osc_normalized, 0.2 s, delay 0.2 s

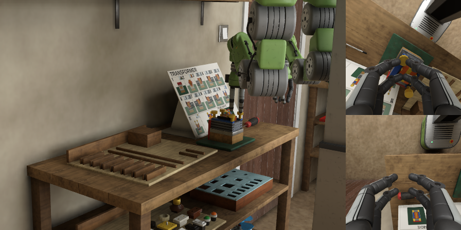R 332 -504 135, 0 0 -100, 0 100 0, 22, tips 18 -19 147, 18 19 147, -18 19 147, -18 -19 146. L 383 -182 139, 1 0 -100, -48 88 0, 9, tips 18 12 146, 18 -14 146, -18 -7 143, -18 5 143. Base. Camera -513 1476 536, 57 -79 -22, -81 -59 2

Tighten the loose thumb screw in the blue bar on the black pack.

[0.000, 0.000, 0.000, 0.000, 0.000, 0.000, 0.64, 0.000, 0.000, 0.000, 0.000, 0.000, 0.000, 0.000, 0.000, 0.000, 0.000, 0.000, 0.000, -0.007, -0.038, 0.000, -0.003, 0.006, -0.615, 1.00, 0.000, 0.000, 0.000, 0.000, 0.000, 0.000, 0.000, 0.000, 0.000, 0.000, 0.000, 0.000, 0.000, 0.000, 0.000]
